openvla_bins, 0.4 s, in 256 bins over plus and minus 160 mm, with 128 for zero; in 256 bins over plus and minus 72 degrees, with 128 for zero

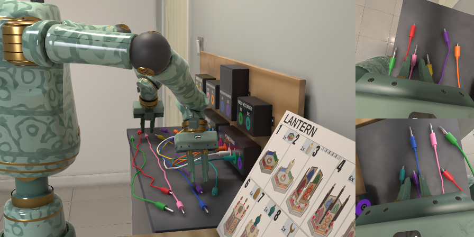R 57 157 1165, 8 97 -21, -98 4 -18, 23. L -117 42 1691, -8 79 60, 98 -4 18, 23. Base. Camera 442, 0 -98 -21

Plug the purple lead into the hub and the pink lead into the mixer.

128 140 131 128 128 128 53 127 139 131 128 128 128 53 128 128 128
